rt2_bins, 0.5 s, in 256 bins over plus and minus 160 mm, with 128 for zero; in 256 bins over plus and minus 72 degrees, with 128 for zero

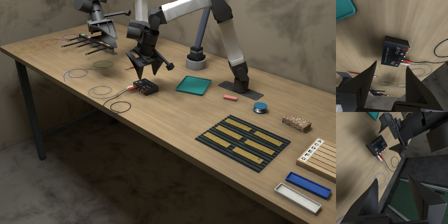R 378 -147 192, 29 70 -66, 38 55 75, 75. L 347 15 77, -2 -37 -93, 99 -11 2, 75. Camera 1233 949 685, -63 -58 -52, -68 73 1

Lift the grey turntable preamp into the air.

0 128 128 128 128 128 128 0 130 124 126 127 126 125 0
